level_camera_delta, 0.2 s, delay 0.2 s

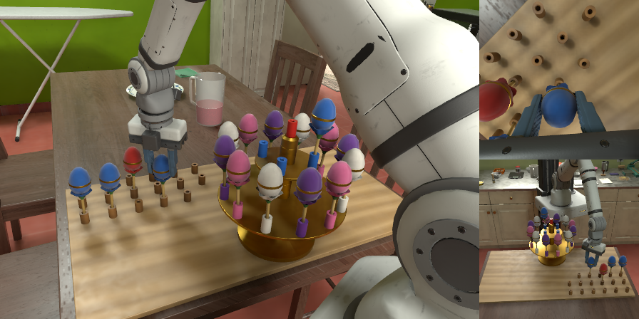R -146 419 679, 3 99 10, 98 -1 -19, 40. Base. Camera 535, 3 49 87, 100 -7 0

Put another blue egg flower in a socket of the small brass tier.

R500454501500500500495 B500500500
